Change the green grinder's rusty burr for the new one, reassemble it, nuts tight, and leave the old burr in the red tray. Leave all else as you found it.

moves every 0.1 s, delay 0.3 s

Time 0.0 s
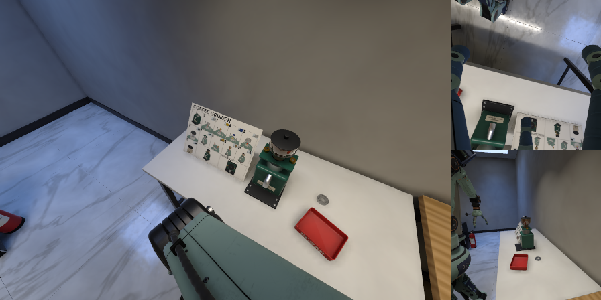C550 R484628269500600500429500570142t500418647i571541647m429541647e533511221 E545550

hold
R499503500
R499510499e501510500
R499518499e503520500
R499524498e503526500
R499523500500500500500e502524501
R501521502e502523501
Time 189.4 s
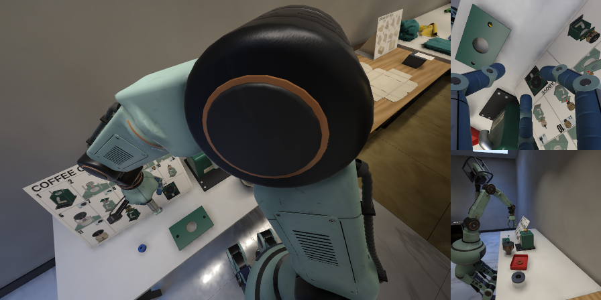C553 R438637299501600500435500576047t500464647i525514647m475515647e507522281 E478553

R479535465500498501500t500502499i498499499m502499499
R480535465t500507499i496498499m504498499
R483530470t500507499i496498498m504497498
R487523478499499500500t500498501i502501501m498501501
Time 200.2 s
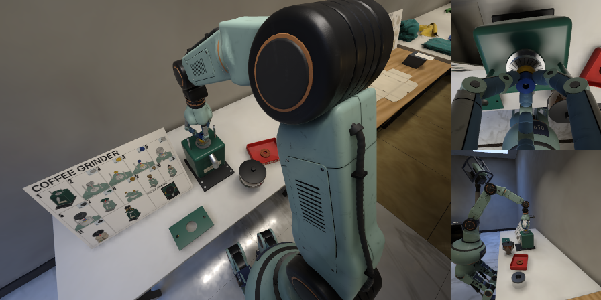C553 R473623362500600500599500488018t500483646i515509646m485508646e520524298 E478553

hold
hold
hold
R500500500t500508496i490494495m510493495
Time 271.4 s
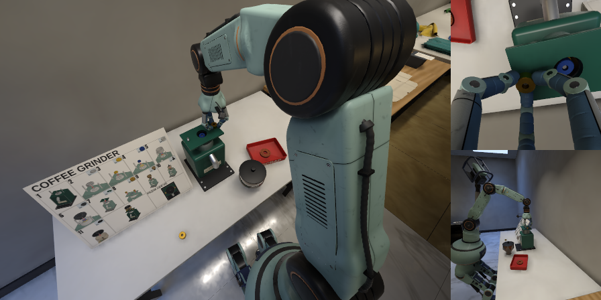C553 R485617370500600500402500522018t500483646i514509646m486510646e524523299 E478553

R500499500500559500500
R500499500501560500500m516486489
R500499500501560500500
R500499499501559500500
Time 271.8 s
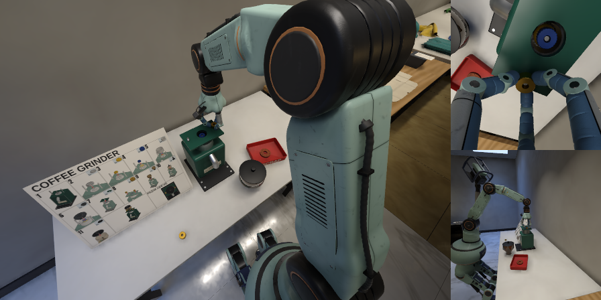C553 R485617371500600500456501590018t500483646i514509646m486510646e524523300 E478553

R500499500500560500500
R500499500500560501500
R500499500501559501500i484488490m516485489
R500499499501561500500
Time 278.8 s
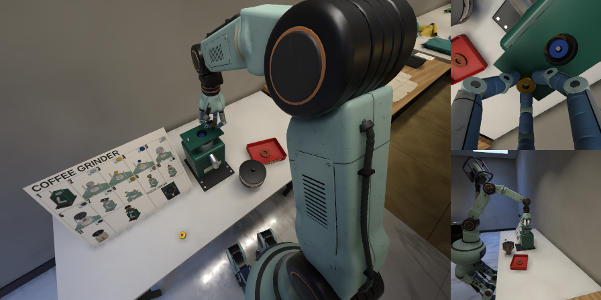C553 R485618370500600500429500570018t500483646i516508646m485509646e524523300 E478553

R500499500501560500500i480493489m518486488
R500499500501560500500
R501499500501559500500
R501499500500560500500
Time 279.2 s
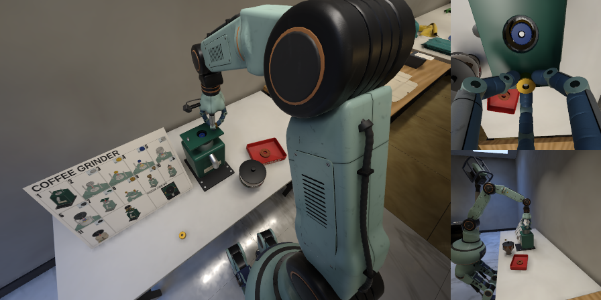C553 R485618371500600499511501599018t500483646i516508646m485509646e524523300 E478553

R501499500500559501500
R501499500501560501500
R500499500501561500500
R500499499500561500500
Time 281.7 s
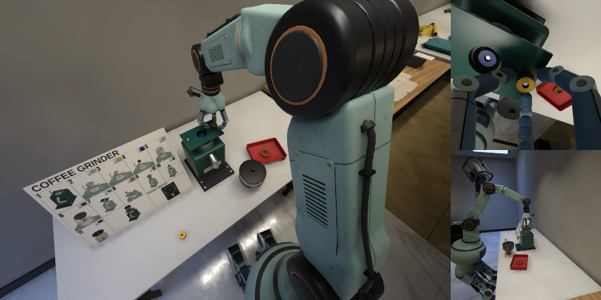C553 R485617371500600500579500562034t500475646i522512647m479512646e525523299 E478553

R500500500500441500500
R500500500500440499500
R500500500500441499500
R500500500500440500500
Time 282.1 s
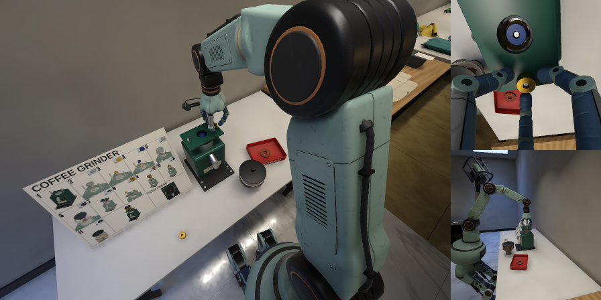C553 R485618370500600500500500600034t500475646i522512647m479512646e525523299 E478553

R500500500499440500500
R500500500499439500500
R500500500500440500500
R500500500500441500500
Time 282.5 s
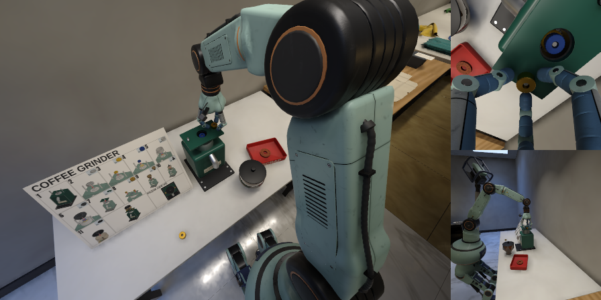C553 R485617370500600500422500563034t500475646i522512647m479512646e525523299 E478553

R500500500500440499500
R500500500500440499500
R500500500500441500500
R500500500500440500500
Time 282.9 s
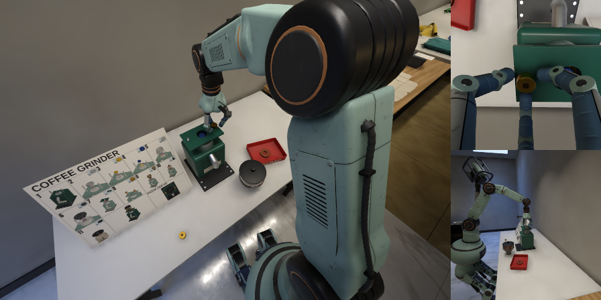C553 R485617370500600500402500479034t500475646i522512647m479512646e525523299 E478553

R500500500500440500500
R500500500500440500500
R500500500500445500500
R500500500500465499500
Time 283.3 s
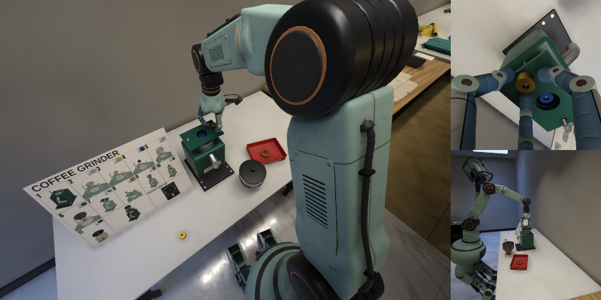C553 R485618371500600500456500410034t500475646i522512647m479512646e525523299 E478553

R500500500500488499500
R500500500500498500500
hold
hold
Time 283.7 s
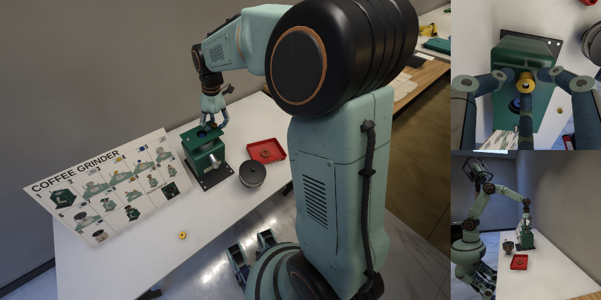C553 R485618371500600500528500404034t500475646i522512647m479512646e524523299 E478553

R500500500500501500500t500504500i495497500m503498500
R500500500500502500500
R500500500500504500500t500504501m503498501
R500500500500509500500t500504500i495497499m504498500
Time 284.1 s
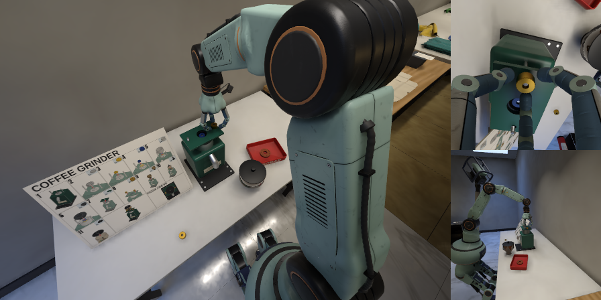C553 R485618371500600500530500405034t500475646i522512647m479512646e525523299 E478553

R500500500500528500500t500505500i495497500m504498500
R500500500500548500500t500506500m505498500
R500500500500558500500t500501500i499500500m501500500
R499500500500560500500t500505497i490497495m508494496
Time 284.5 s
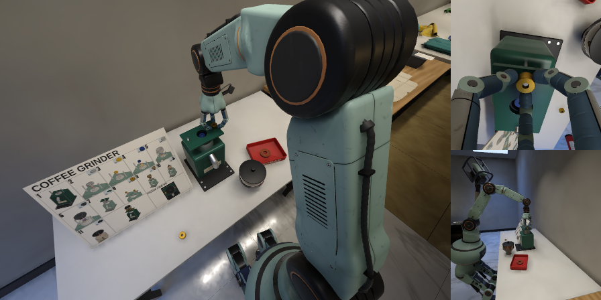C553 R485618371500600500518500402023t500480647i516509647m482510647e525523299 E478553

R499501500501560500500t500511494i483493490m515490491
R500501500501560500500t500516491i477490486m520487487
R500500500501560501500i478491487
R500499501500560501500t500514493
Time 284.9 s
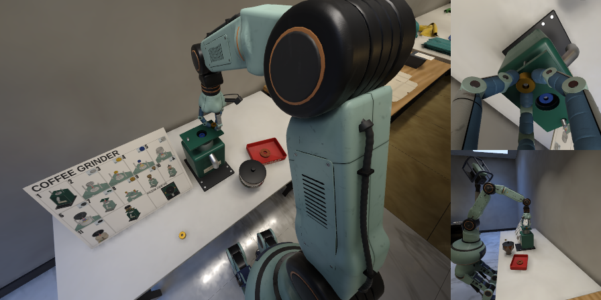C553 R485618370500600500438500422020t500482646i516507647m484510647e524523300 E478553

R500499501500560500500i479492488
R500499501500560500500m518487488
R500499501501559500500
R500499501501560500500
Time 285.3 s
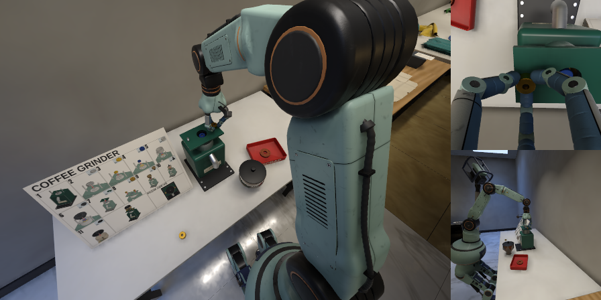C553 R485618370500600500400500500018t500483646i515507646m485510646e525523299 E478553

R500499501500559500500i478493487
R501499501500560501500
R501499501501560500500
R501499501501560500500
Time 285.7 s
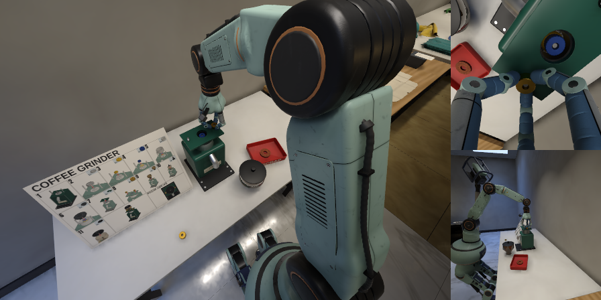C553 R485618370500600500437500578018t500483646i515507646m485509646e524523300 E478553

R501499500500560500500
R501499500500560500500i478494488
R501499500501560500500
R501499500501560500500
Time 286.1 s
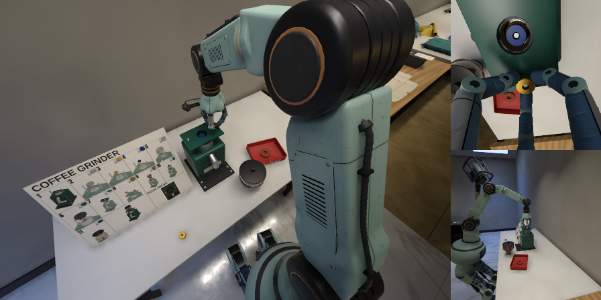C553 R485618371500600500521500598018t500483646i515507646m485509646e524523300 E478553

R501499499500560500500
R501499499500560500500
R501499499501561500500
R501499499501559500500
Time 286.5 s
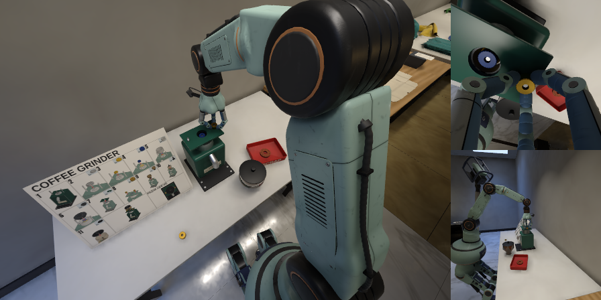C553 R485618371500600500590500545018t500483646i514507646m484509646e524523300 E478553

R500499499500559500500
R500499499500556500500
R500499499500535500500
R500499499500513500500
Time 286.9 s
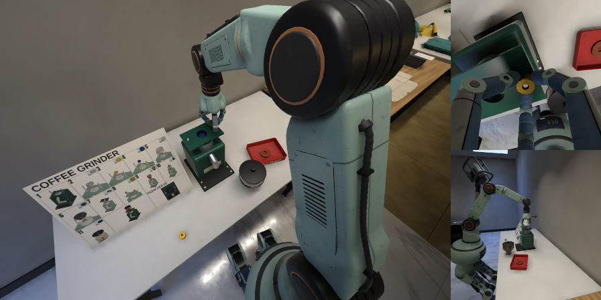C553 R485618371500600500591500457018t500483646i514507646m484509646e524523300 E478553

hold
hold
R499499499500499500500t500507497i488497495m510493495
R499499499500498500500t500501500i499500500m501500500
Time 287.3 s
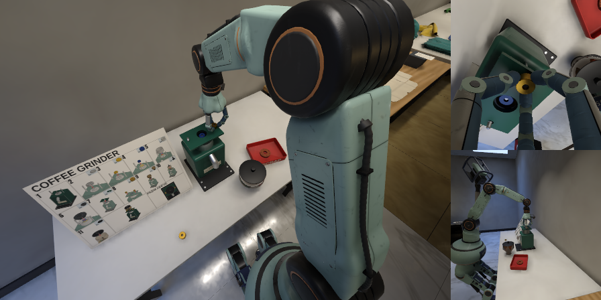C553 R485618371500600500565500424018t500483646i514507646m484509646e524523300 E478553

Rt500498500i502501500m498501500
R500498499t500496500i503502500m497502500
R500490499500497500500t500494500i506504500m495503500
R499481497500493500500t500493500i506505500
R495477487500482500500t500496500i504503500
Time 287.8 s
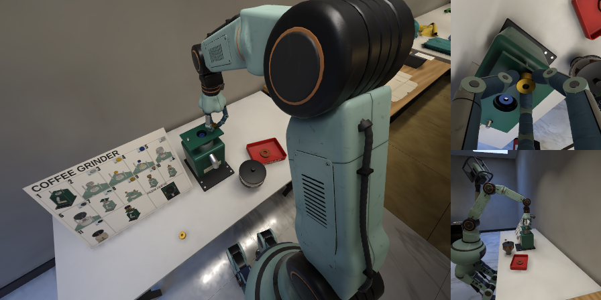C553 R485618371500600500566500425022t500481646i517508647m483510647e524523300 E478553

R491479474500470500500
R487489462500464500500
R485500454500462500500
R484508452500462500500
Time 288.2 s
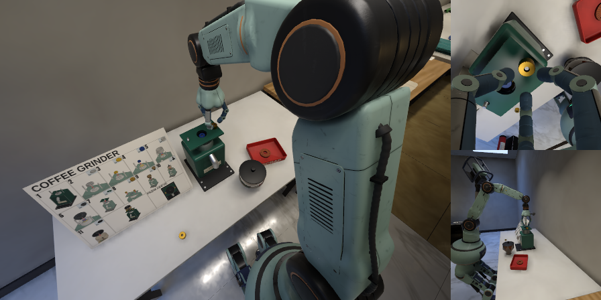C553 R484610367500600500579500439034t500475646i522512647m478513647e526521296 E478553

R484512452499462500500
R484516454499463500500
R484520455499463500500
R485523457499463500500
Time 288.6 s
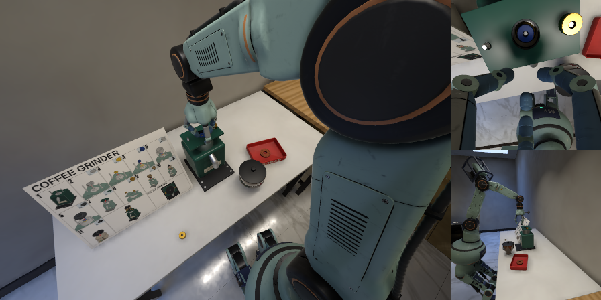C553 R478610347500600501600500492035t500475646i522512647m478513647e529515285 E478553

R486526459499463500500
R487530460499462500500
R487533462499462500500
R487535464499463500500
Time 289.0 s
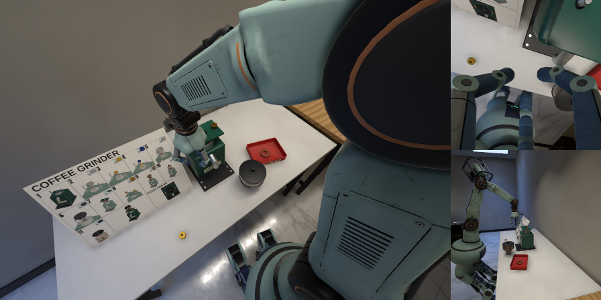C553 R471620328500600500589500546035t500475646i522512647m478513647e529513280 E478553

R488536465499463501500
R488537466499462501500
R488537466500462500500
R488537466500463500500
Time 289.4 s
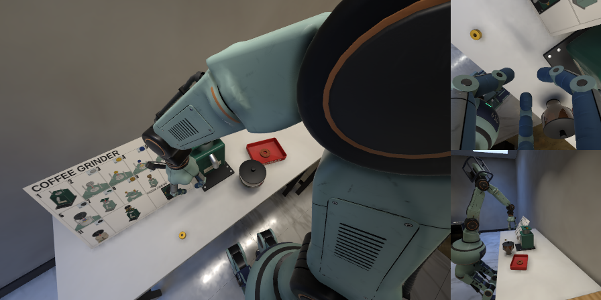C553 R466634311501600500550499587035t500475646i522512647m478513647e525514279 E478553

R488537466499463501500
R489535468499464501500
R490533469500466500500
R492526475500473500500
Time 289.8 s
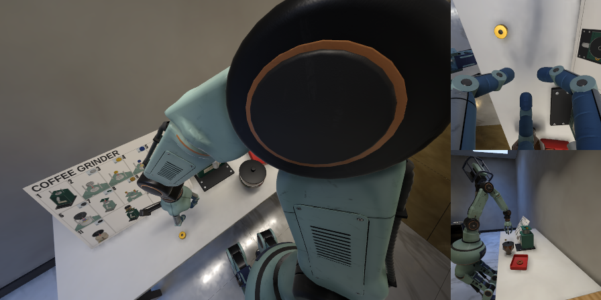C553 R461651296501600500494500600035t500475646i522512647m478513647e514519281 E478553

R494519482499481500500
R497509491499490501500
R500503498
hold
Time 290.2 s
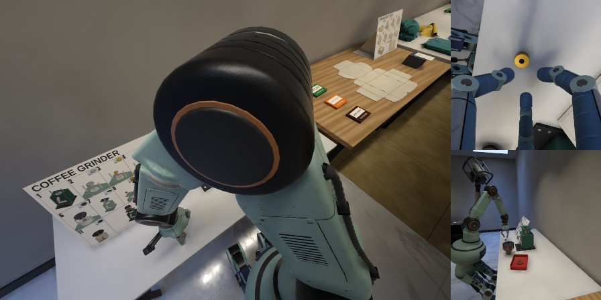C553 R457663284501600501451500587035t500475646i522512647m478513647e501525280 E478553

hold
R501509499
R502519497
R501523498
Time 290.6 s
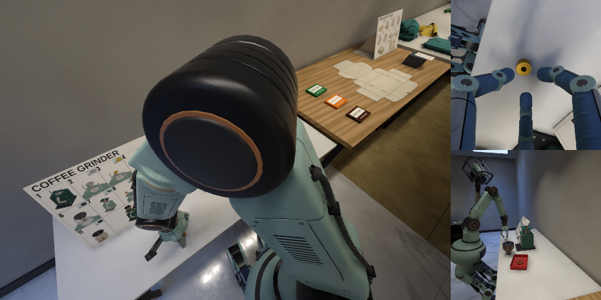C553 R457665283500600500446500584035t500475646i522512647m478513647e499526280 E478553

R500521499
R500512500
R500504500
hold
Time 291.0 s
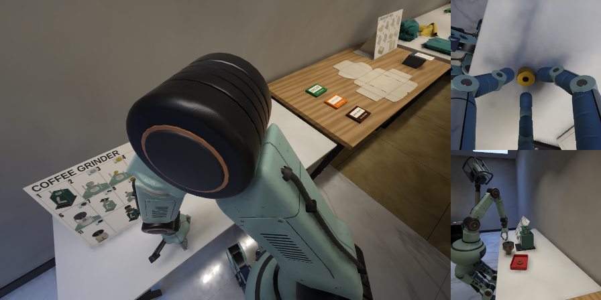C553 R457673282500600500446500584035t500475646i522512647m478513647e494530281 E478553

hold
Rt500504500i496498500m504497500
hold
Rt500504500i496498500m505497500
Rt500504501i496498500m505497500
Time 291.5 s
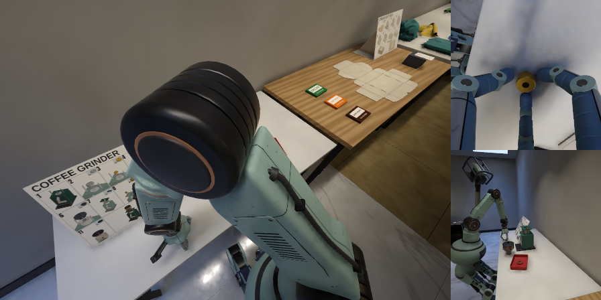C553 R457675282500600500446500584034t500475646i522512647m478513647e492532282 E478553

Rt500504501i496498500m505497500
Rt500504500i496498500m505497500
Rt500502499i499499499m502499499
Rt500507496i491495495m509495495
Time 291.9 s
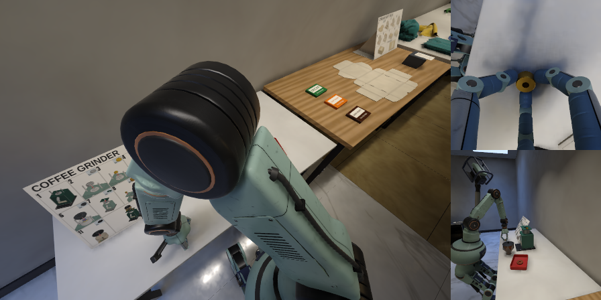C553 R457675282500600500446500584023t500480647i517510647m483509647e492532282 E478553

Rt500513494i484491491m516491490
Rt500517492i479488488m521488487
R500498501m520489488
R501490501500497500500
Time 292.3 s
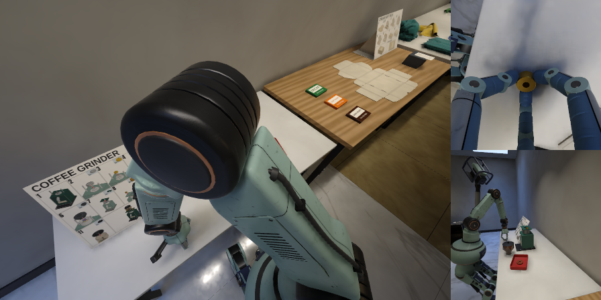C553 R457675282500600500446500584020t500482646i516509646m485508647e492532282 E478553

R501481502500491500500t500515493
R501469509500478500500
R501459518500466499500i480488488
R502454526500459499500
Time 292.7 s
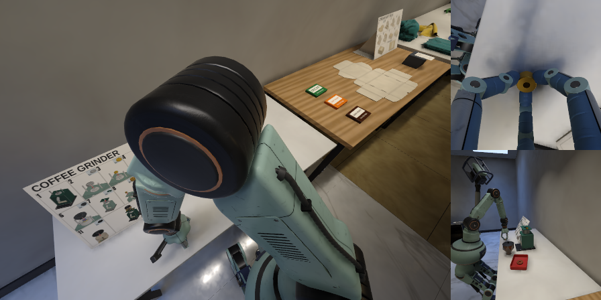C553 R457672282500600500443500582018t500483646i516509646m486508646e493531282 E478553

R502454529500456500500
R502455530500456500500
R503455531501457499500
R502455531501457499500
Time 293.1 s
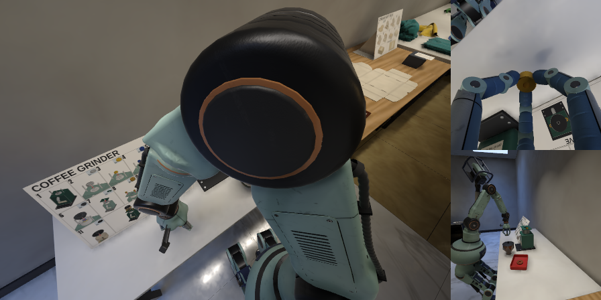C553 R458654291500600500410500544018t500483646i516509646m486508646e506522281 E478553

R502455531500456499500
R502456530500456499500
R502455531500456499500
R502458533501456499500
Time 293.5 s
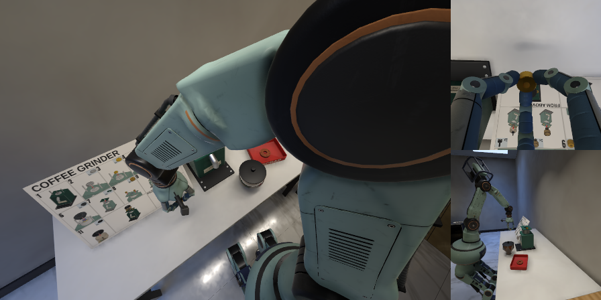C553 R459634304500600500402499481018t500483646i516509646m486508646e519516279 E478553

R503461537501457500500
R503467541500457500500
R503473545500456499500
R503481550500456499500
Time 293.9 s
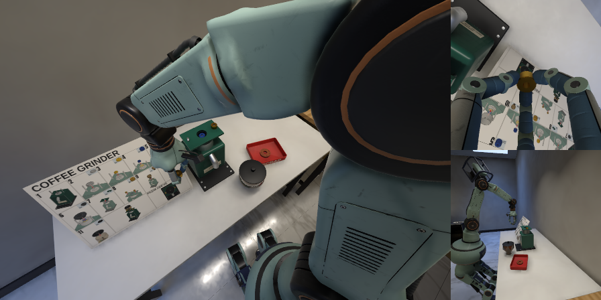C553 R459615318500600500435500424018t500483646i516509646m486508646e526514278 E478553

R503490552501457500500
R504503550501457500500m519491489
R504514542501459500500
R502522526501467500500
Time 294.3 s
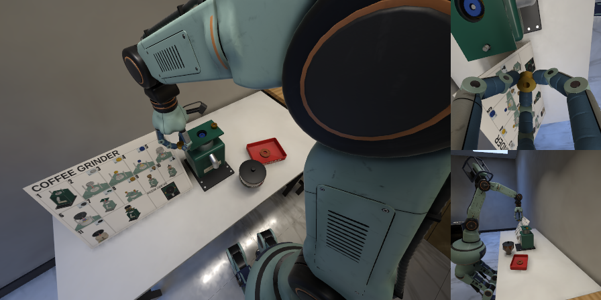C553 R461605339500600499494499400018t500483646i516509646m486508646e524516283 E478553

R500522510501477500500
R500514501501488500500
R500505499
hold
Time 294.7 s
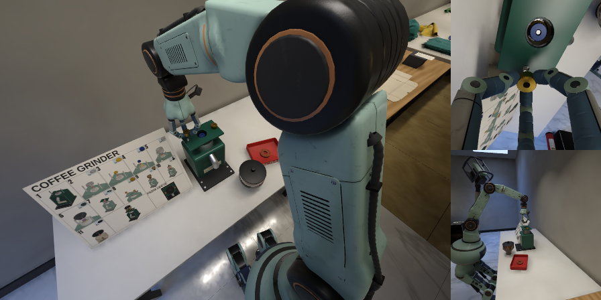C553 R462611354500600499546500411018t500483646i516509646m486508646e519521292 E478553

R500500500500500500500
hold
hold
R499501499
R498501498
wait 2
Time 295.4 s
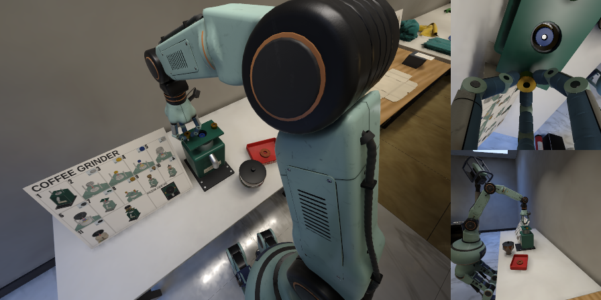C553 R462613354500600500552500414018t500483646i516509646m486508646e518522294 E478553

R500500500
hold
Ri479489487
hold
R501501500
R501502500
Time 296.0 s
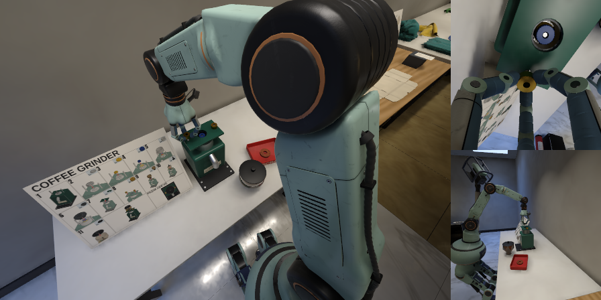C553 R461614353500600500552500414018t500483646i516509646m486508646e518522293 E478553

R500503500
R500504500
R500504500
R500504500
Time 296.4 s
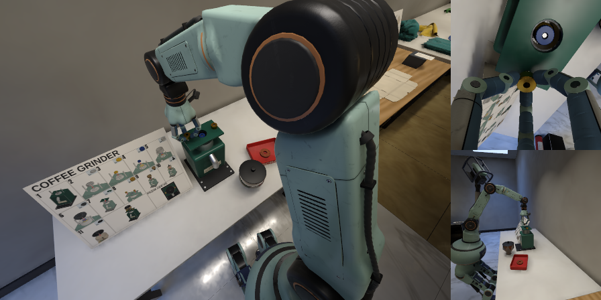C553 R461614353500600500552500414018t500483646i516509646m486508646e518522294 E478553

R500504500
R500504500
R500504500
hold
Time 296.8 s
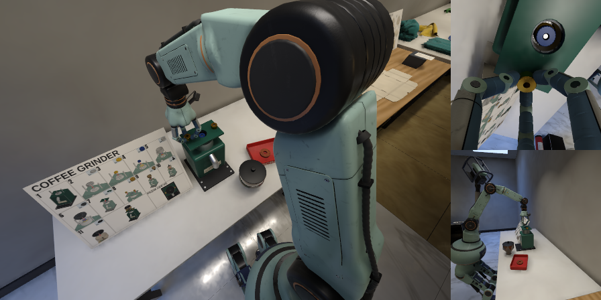C553 R461616353500600500552500414018t500483646i516509646m486508646e518523294 E478553

R500500500
hold
R500500500
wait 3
R500500500500503500500
R500501500500508500500
R500501500500516500500
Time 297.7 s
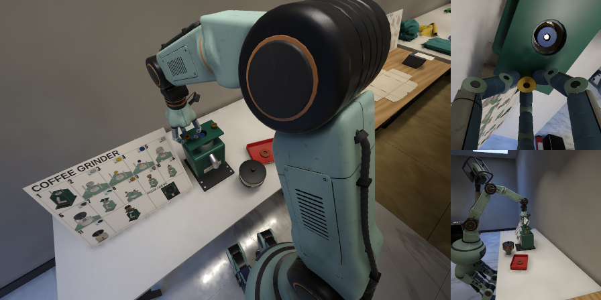C553 R461617353500600500552500414018t500483646i516509646m486508646e517523294 E478553

R500501501500525500500
R500502501500539500500
R500501501500551500500
R500501501500556500500
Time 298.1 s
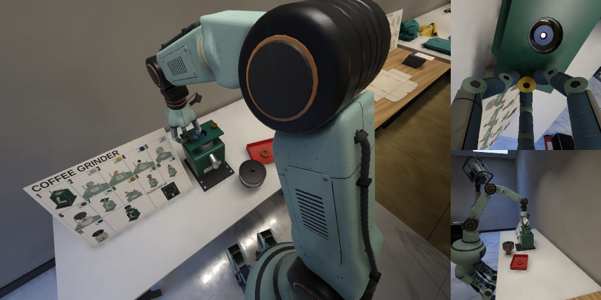C553 R461617353500600500541500409018t500483646i516509646m486508646e517523294 E478553

R500502501500558500500
R501501500500558500500
R501501500500557500500
R501502500500558500500
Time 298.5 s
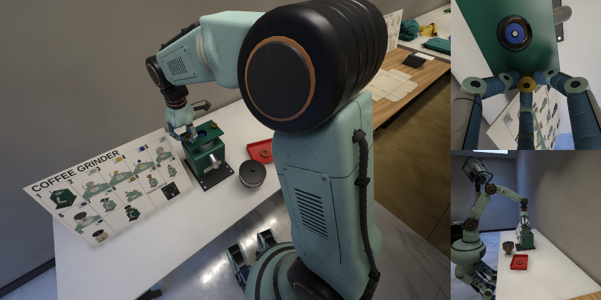C553 R461617354500600500473500404018t500483646i516509646m486508646e517523295 E478553

R501501500501557501500
R501501500501557501500
R501502500500557500500
R500502500499558500500
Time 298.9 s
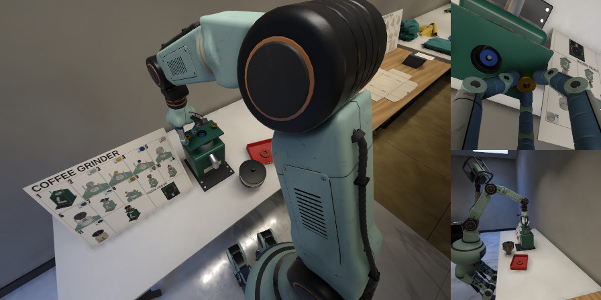C553 R461617354500600500409500459018t500483646i516509646m486508646e517523295 E478553

R500501499500557500500
R500501499500558500500
R500502499500557501500
R500501499501557501500
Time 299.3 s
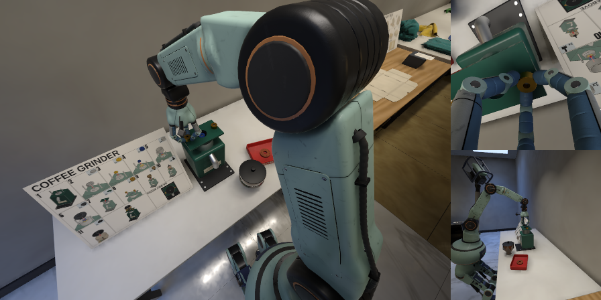C553 R462617354500600500409500542018t500483646i516509646m486508646e517523295 E478553

R500501499501558500500
R499502499500558500500
R499502499500558500500
R499501500500557500500t501514493
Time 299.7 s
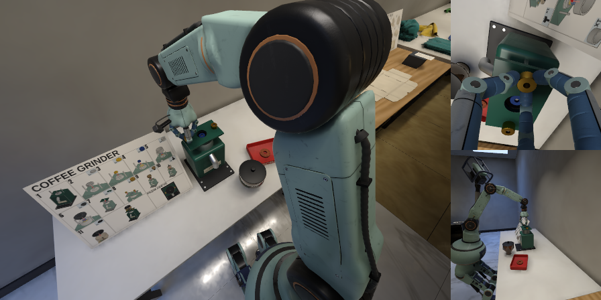C553 R462617354500600500472500596018t500483646i516509646m486508646e517523294 E478553

R499501500500558500500t501514493i479489488
R499502500501558501500t501514493
R499502500501558501500t501515493
R499501500500557500500t501514493
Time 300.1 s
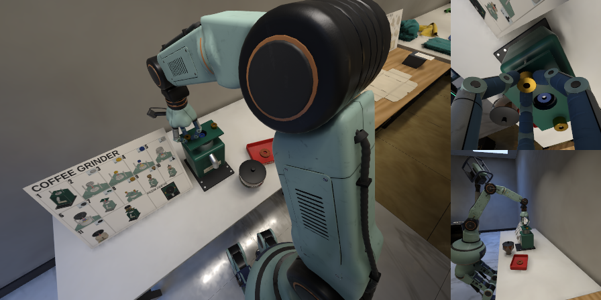C553 R462617353500600500555500583018t500483646i516509646m486508646e517523294 E478553

R499501500500557500500t501514493m518491490
R499502500500558500500t501514493
R499502501500553500500t501514493
R500501501500533500500t501514493
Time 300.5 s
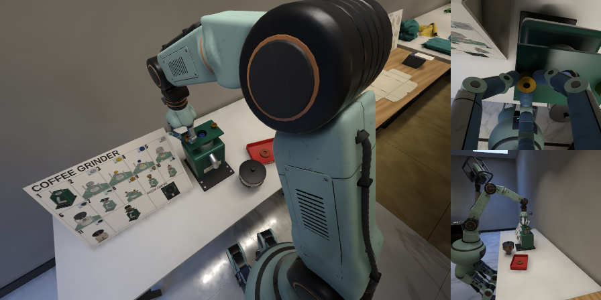C553 R462617353500600500599500512018t500483646i516509646m486508646e517523294 E478553

R500501500500512500500t501514493
Rt501514493
Rt501514493
Rt501511495i484491492m514493493
